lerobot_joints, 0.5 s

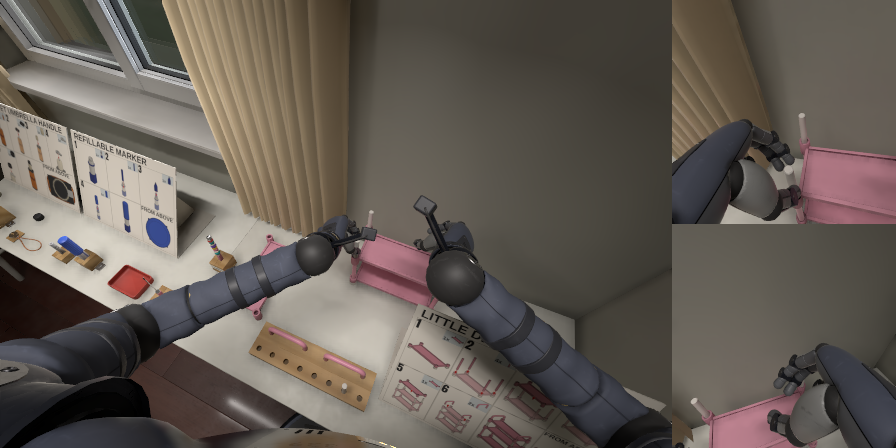R joints 22 28 -51 125 -10 -94 115, 497 -110 328, 45 38 -81, 64 -77 0, 24, tips 15 27 124, 24 66 125, 6 66 125, -10 40 66, -21 39 59. L joints 24 25 -56 103 -2 -61 89, 529 37 222, 19 -42 -89, -95 -30 -7, 23, tips 15 -28 124, 24 -66 125, 6 -66 125, -10 -40 65, -21 -39 59. Torso joints 854. Base. Camera 123 13 846, 59 10 -80, 18 -98 0
{"right_j1.pos": 21.9, "right_j2.pos": 28.4, "right_j3.pos": -50.6, "right_j4.pos": 124.9, "right_j5.pos": -10.3, "right_j6.pos": -94.2, "right_j7.pos": 114.6, "right_grip.pos": 25, "right_thumb_x.pos": 14.6, "right_thumb_y.pos": 27.1, "right_thumb_z.pos": 123.9, "right_index_x.pos": 23.7, "right_index_y.pos": 66.0, "right_index_z.pos": 125.1, "right_middle_x.pos": 5.9, "right_middle_y.pos": 65.8, "right_middle_z.pos": 125.0, "right_ring_x.pos": -9.5, "right_ring_y.pos": 40.1, "right_ring_z.pos": 66.3, "right_little_x.pos": -21.3, "right_little_y.pos": 38.5, "right_little_z.pos": 59.5, "left_j1.pos": 23.9, "left_j2.pos": 25.3, "left_j3.pos": -55.7, "left_j4.pos": 102.8, "left_j5.pos": -2.0, "left_j6.pos": -61.5, "left_j7.pos": 89.3, "left_grip.pos": 24, "left_thumb_x.pos": 15.5, "left_thumb_y.pos": -27.7, "left_thumb_z.pos": 124.4, "left_index_x.pos": 23.8, "left_index_y.pos": -65.8, "left_index_z.pos": 125.3, "left_middle_x.pos": 6.4, "left_middle_y.pos": -66.4, "left_middle_z.pos": 125.2, "left_ring_x.pos": -9.7, "left_ring_y.pos": -39.8, "left_ring_z.pos": 64.5, "left_little_x.pos": -21.3, "left_little_y.pos": -39.0, "left_little_z.pos": 59.3, "t1.pos": 853.6, "forward.pos": 0.0, "left.pos": 0.0, "turn_left.pos": 0.0}

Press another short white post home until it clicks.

{"right_j1.pos": 21.8, "right_j2.pos": 28.5, "right_j3.pos": -50.7, "right_j4.pos": 124.8, "right_j5.pos": -10.3, "right_j6.pos": -94.1, "right_j7.pos": 114.6, "right_grip.pos": 25, "right_thumb_x.pos": 14.7, "right_thumb_y.pos": 27.1, "right_thumb_z.pos": 123.9, "right_index_x.pos": 23.7, "right_index_y.pos": 65.6, "right_index_z.pos": 125.0, "right_middle_x.pos": 5.8, "right_middle_y.pos": 65.9, "right_middle_z.pos": 125.0, "right_ring_x.pos": -9.6, "right_ring_y.pos": 40.0, "right_ring_z.pos": 66.2, "right_little_x.pos": -20.8, "right_little_y.pos": 38.6, "right_little_z.pos": 58.9, "left_j1.pos": 32.0, "left_j2.pos": 23.1, "left_j3.pos": -56.3, "left_j4.pos": 102.8, "left_j5.pos": 9.7, "left_j6.pos": -75.6, "left_j7.pos": 82.6, "left_grip.pos": 24, "left_thumb_x.pos": 15.6, "left_thumb_y.pos": -27.6, "left_thumb_z.pos": 124.5, "left_index_x.pos": 23.8, "left_index_y.pos": -66.6, "left_index_z.pos": 125.2, "left_middle_x.pos": 6.4, "left_middle_y.pos": -66.2, "left_middle_z.pos": 125.1, "left_ring_x.pos": -9.7, "left_ring_y.pos": -39.9, "left_ring_z.pos": 65.9, "left_little_x.pos": -21.0, "left_little_y.pos": -39.1, "left_little_z.pos": 59.0, "t1.pos": 854.6, "forward.pos": -0.1, "left.pos": 0.0, "turn_left.pos": 0.0}
